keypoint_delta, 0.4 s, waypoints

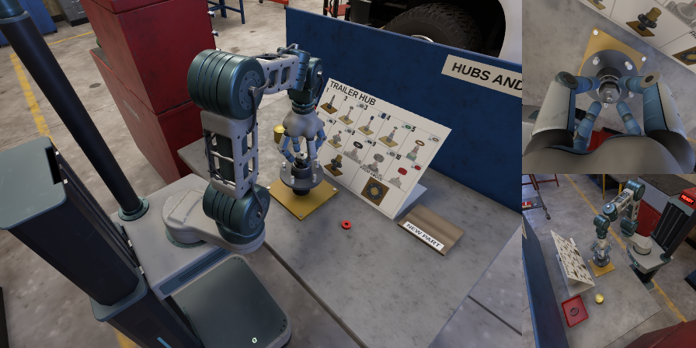R 78 572 652, 0 100 0, 34 0 -94, 47, tips 0 -33 158, 34 0 157, 0 33 157, -33 0 158. Base. Camera 742, -6 70 71, 100 8 0

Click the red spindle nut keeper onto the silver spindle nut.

R506458491493500493508500509t500500500i500500500m500500500r499500500 B500500500
